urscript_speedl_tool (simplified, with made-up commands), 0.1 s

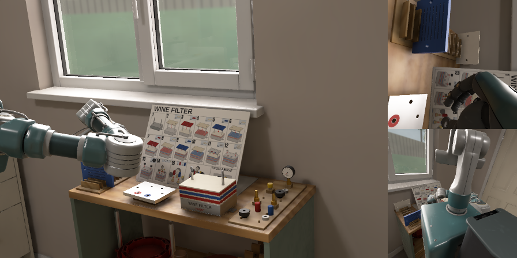R -265 544 1639, 60 80 2, -20 13 97, 15, tips 15 32 124, 23 62 125, 6 62 125, -10 40 66, -22 39 60. Base. Camera 701, -2 27 96, 100 7 0

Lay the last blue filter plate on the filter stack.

speedl(in_tool([0.127, 0.163, -0.076, -0.23, 0.86, 0.95]), a=5)
rq_move(215)
set_thumb([0.000, 0.000, 0.000])
set_index([0.000, 0.000, 0.000])
set_middle([0.000, 0.000, 0.000])
set_ring([0.000, 0.000, 0.000])
set_little([0.000, 0.000, 0.000])
set_base([0.000, 0.000, 0.00])
